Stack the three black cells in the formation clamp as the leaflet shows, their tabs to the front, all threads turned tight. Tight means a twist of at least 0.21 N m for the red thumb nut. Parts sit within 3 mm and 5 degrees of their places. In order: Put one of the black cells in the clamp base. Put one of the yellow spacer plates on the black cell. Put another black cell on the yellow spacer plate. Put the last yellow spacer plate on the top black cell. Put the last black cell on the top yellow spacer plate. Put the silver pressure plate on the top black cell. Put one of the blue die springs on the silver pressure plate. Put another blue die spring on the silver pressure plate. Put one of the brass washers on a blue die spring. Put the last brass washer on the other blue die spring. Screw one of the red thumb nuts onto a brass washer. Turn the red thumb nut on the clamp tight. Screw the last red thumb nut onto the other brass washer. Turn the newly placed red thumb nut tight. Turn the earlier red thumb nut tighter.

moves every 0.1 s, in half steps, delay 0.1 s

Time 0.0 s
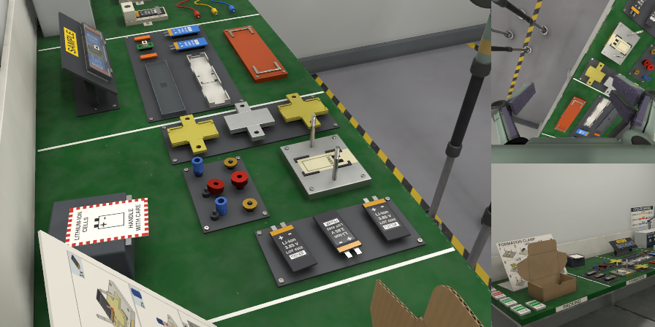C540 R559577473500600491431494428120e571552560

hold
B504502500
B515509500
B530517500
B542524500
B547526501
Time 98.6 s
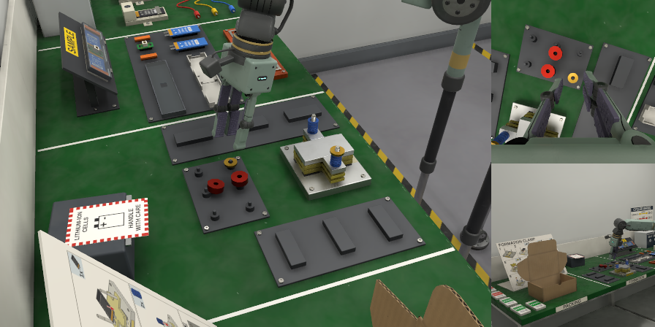C540 R494629422477596484444500583036e524582520

R501516498
hold
hold
hold
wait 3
R500508500
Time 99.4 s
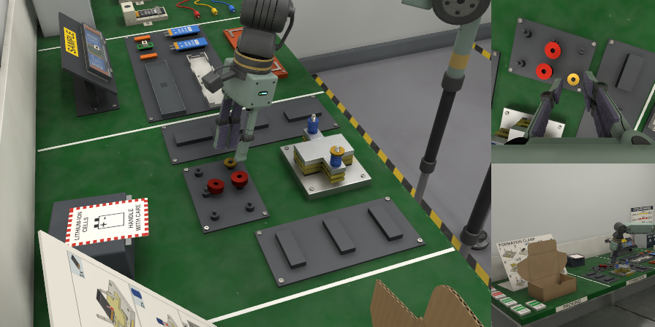C540 R494634421476596484444500583036e523584520

R500516500
R498520499
R495520497
R495520497
R497516498
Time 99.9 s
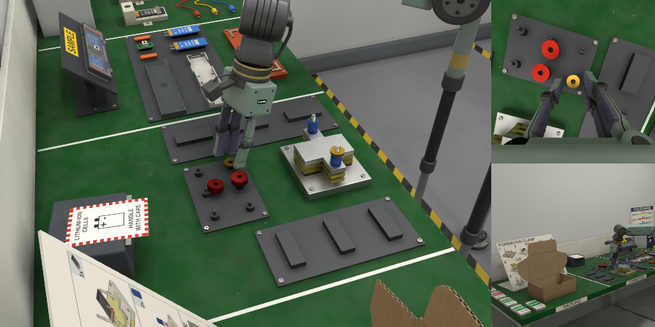C540 R493638421476596484444500583036e523586520

R498508499
hold
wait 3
R500500500500502500482
hold
hold
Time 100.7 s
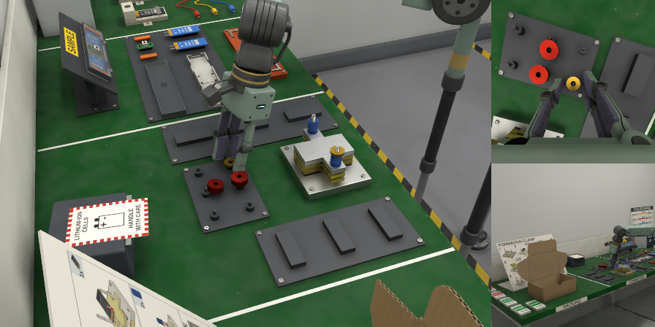C540 R493640421476596484444500583034e523586520

hold
hold
hold
R500500500500500500494
hold
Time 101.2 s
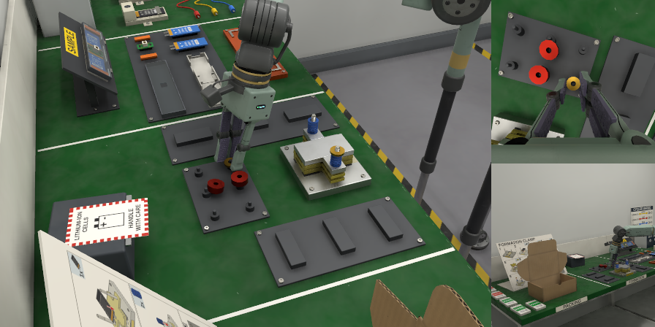C540 R493640421476596484445500583021e523586520

hold
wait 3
R500486500
R502466501e501492498
R510436503500498500500
R522416506
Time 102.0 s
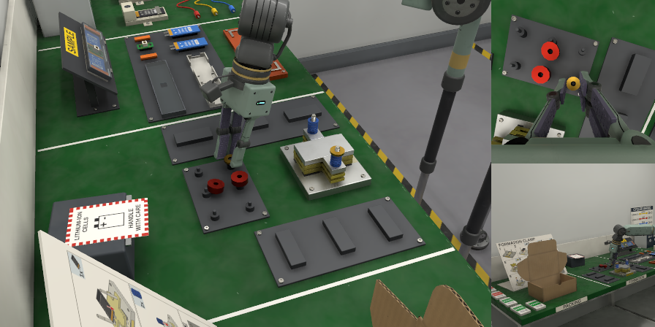C540 R493637421476596484445500583021e523586520

R552412513501494498500
R583428520501492498500
R607454526500490500500
R615478528500490500500
R614492530501490498500
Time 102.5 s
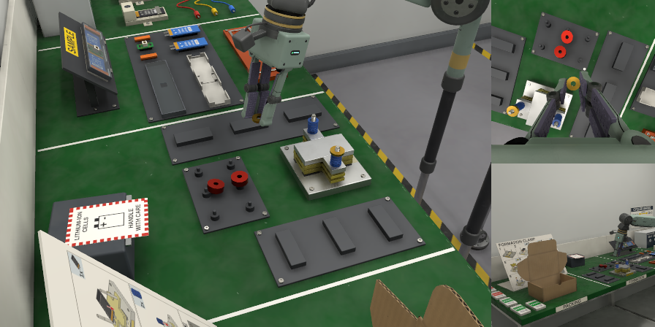C540 R509618425477596482440500580021e526576525

R601500525501490498500
R565512516e503506511
R530522508
R508520502
hold
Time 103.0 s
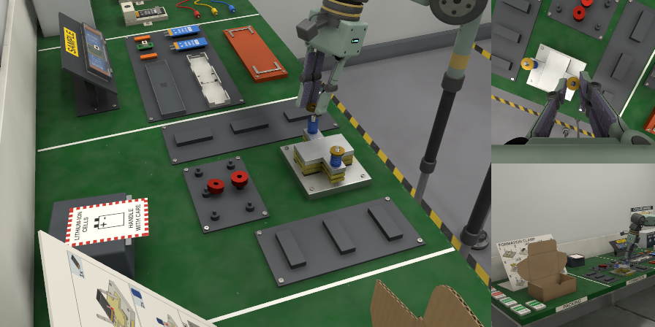C540 R530619431478596481435500576021e529575530

hold
hold
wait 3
R501502498
R503506499
R502508501
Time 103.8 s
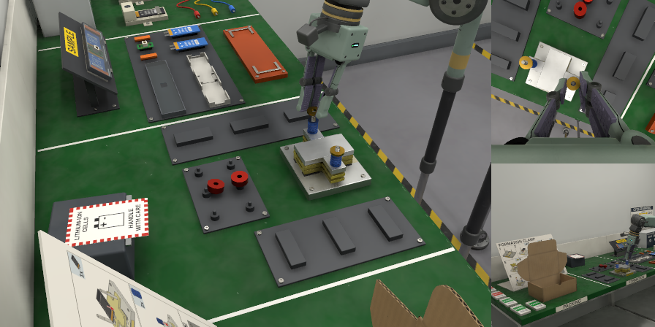C540 R530620431478596481435500576021e528575530

R500510500
R500510500
R500510500
R500508500
R500508500
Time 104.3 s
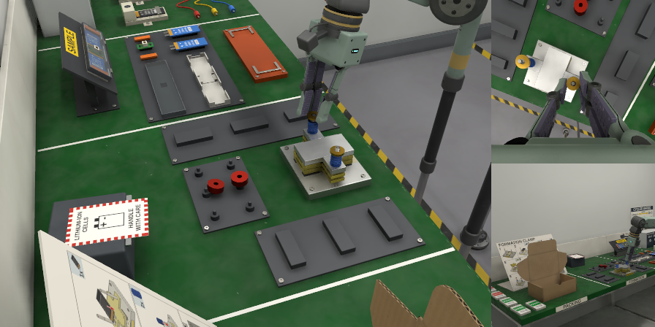C540 R530623431478596481435500576021e528576531

R500510500
R500508500
hold
R500502500
hold
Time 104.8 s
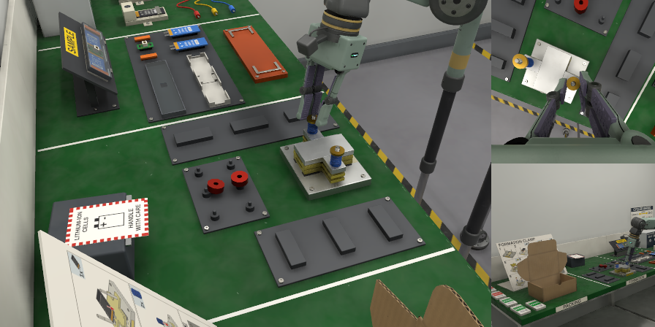C540 R530624431478596481435500576021e528577531

hold
R500502500500500500512
hold
hold
hold
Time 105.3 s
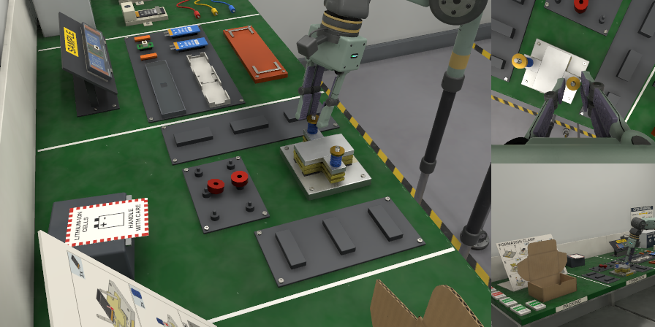C540 R530625431478596481435500576031e528577531

R500498500
hold
hold
hold
R500486500500500500509
R498472499502496501500
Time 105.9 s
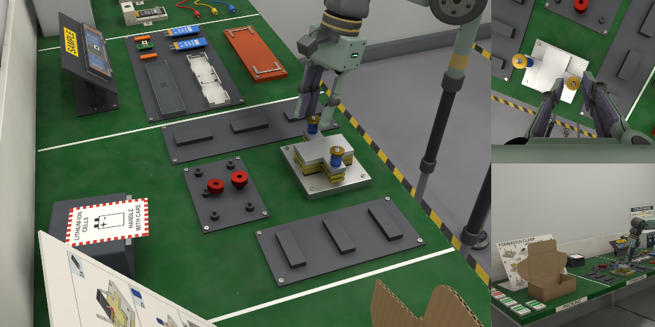C540 R530624431478596481435500576034e528577531

R492468493504480505500
R482470487509460508500
R473482482514444512500
R468494480514432515500
R469500478516428516500
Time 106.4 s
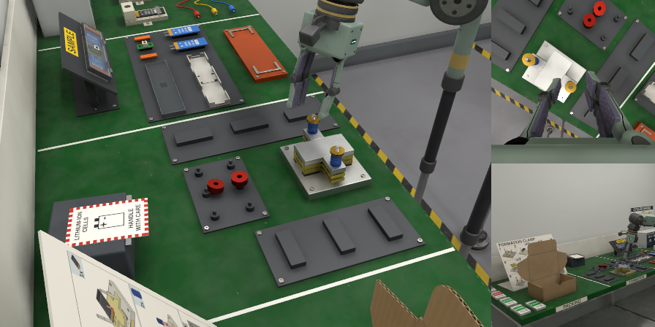C540 R527617429478596481418492556042e528575528

R466500479517426519500
R467500477517426519500
R467500477516426516500e490516481
R466500479518426517500
R468500480517428519500
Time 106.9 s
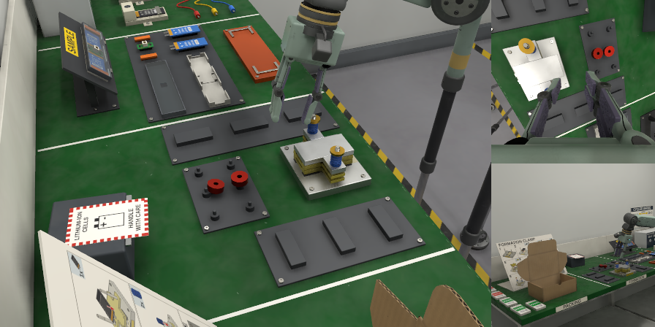C540 R518617422476595480404474491042e525578523

R466500479517426519500
R467500477517426519500
R467500477519426520500
R466498479519426520500
R466500479519428520500
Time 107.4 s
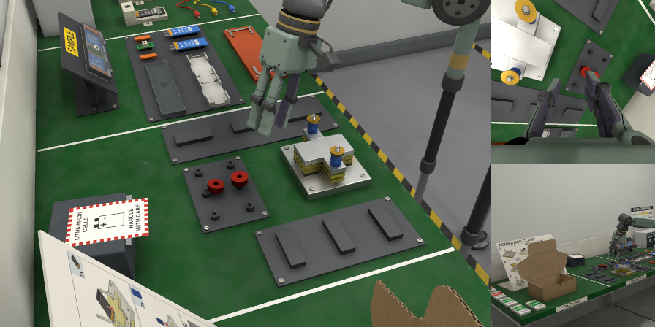C540 R509617416474594478437467430042e524579518

R467502477519428520500
R467504477520428521500
R469510478520430518500
R475538483516444516500
R483564490510462510500e491538495
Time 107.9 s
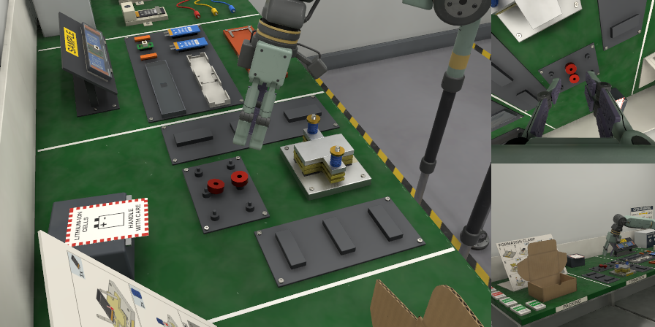C540 R501618410473594478499477403042e523579513

R491562495506480506500
R497544498501492503500
R500520500
hold
hold
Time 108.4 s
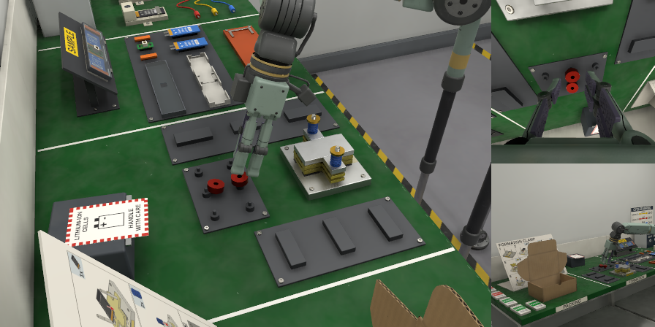C540 R498631409472593477519482403042e522586512

hold
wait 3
R498502499505498496500
R498506496510496490500
R494510494517492482500
R491512495524488474500
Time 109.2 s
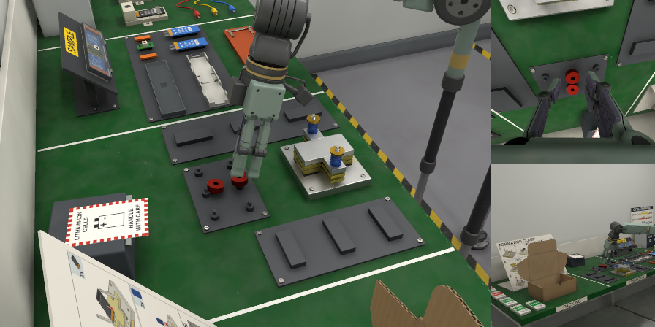C540 R498632408477595481520486403042e521585510

R491512495526486471500
R492514493525488473500
R496518495517492482500
R498522496508496491500
R498522499502498497500
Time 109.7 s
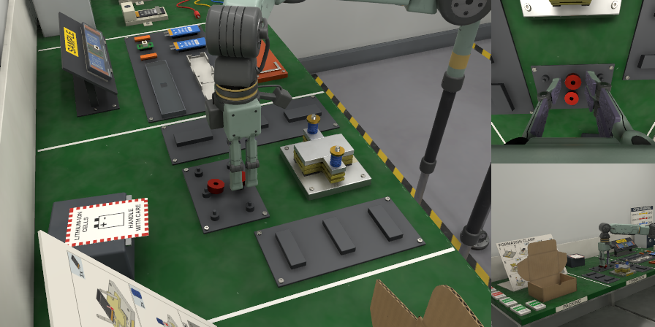C540 R496636407499600499528500404042e521586494

R500520500
R500512500
hold
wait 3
R500500500500500500479
hold
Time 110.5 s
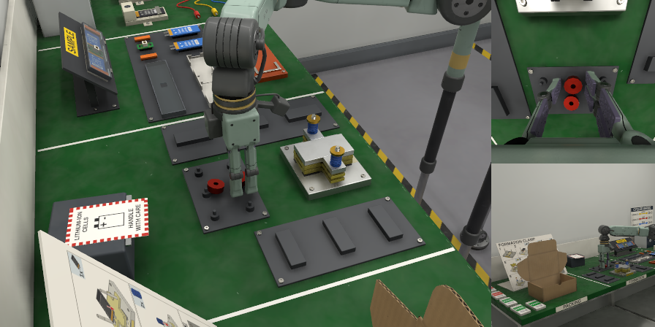C540 R496639407500600500529500404042e521588494

hold
hold
hold
hold
hold
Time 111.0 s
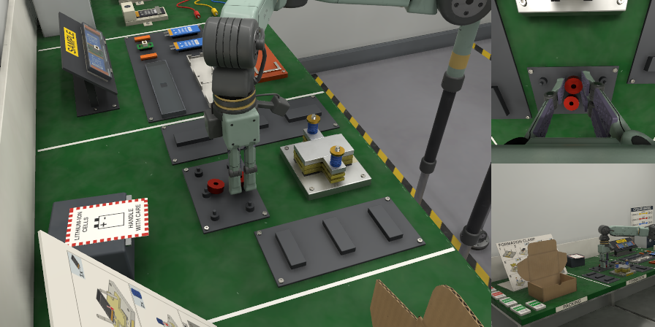C540 R496639407500600500529500404027e521588494

hold
R500500500500500500490
hold
hold
hold
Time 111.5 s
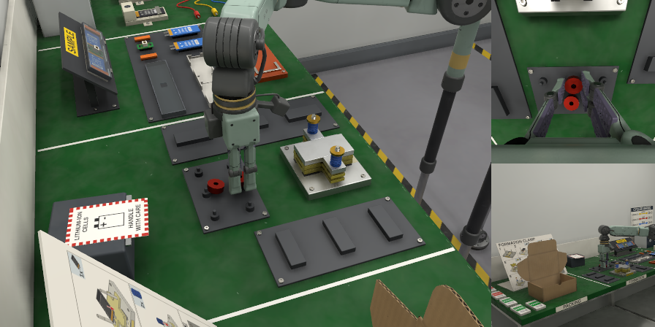C540 R496639407500600500529500404027e521588494

hold
R500486500
R500470500
R504444500500496500500
R513424501500488500500
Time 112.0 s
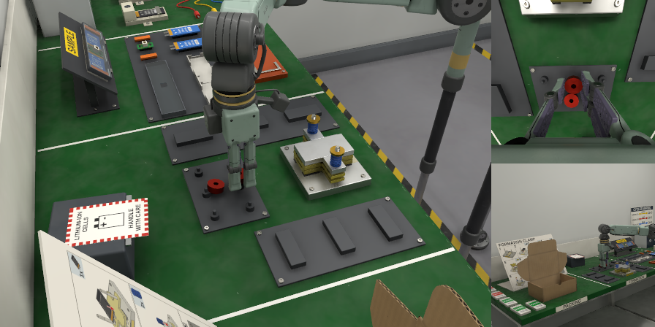C540 R496636407500600500529500404027e521586493

R535414499502470501500
R556420499502452501500e511450501
R570446498501436498500e511454509
R576476499501430498500
R578494500501428498500
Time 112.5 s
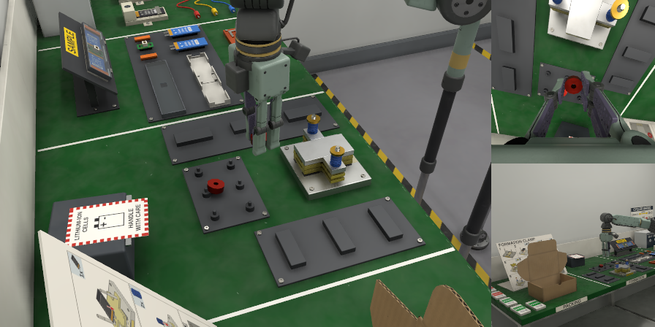C540 R507617407499600500559500419027e523575494

R580498501501428498500
R581498500501430498500
R579498499501430498500
R570498498501436498500
R557502500501448498500
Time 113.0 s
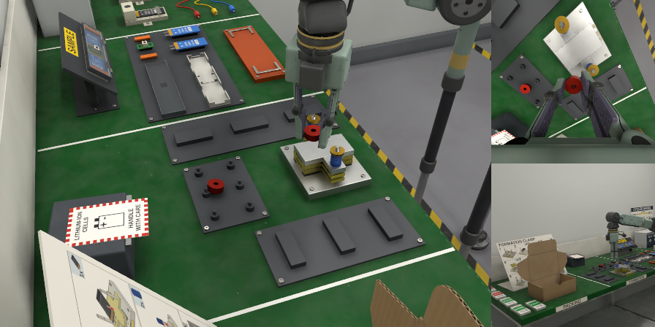C540 R528616407500600500596501473027e523575495

R537512500498468499500
R516522500498486499500
R504518500
hold
hold
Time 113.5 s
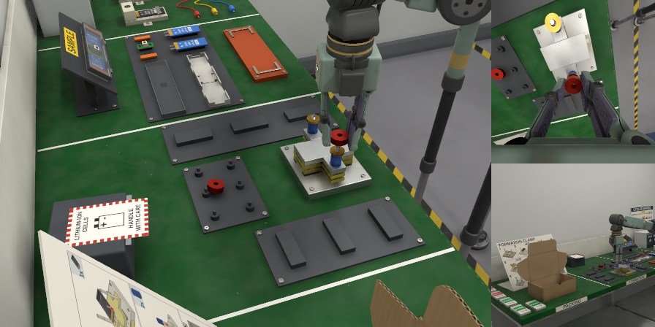C540 R537619407500600500600500499027e522578494

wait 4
R498502499
R498506499
R499508497
R499510497
R500510500
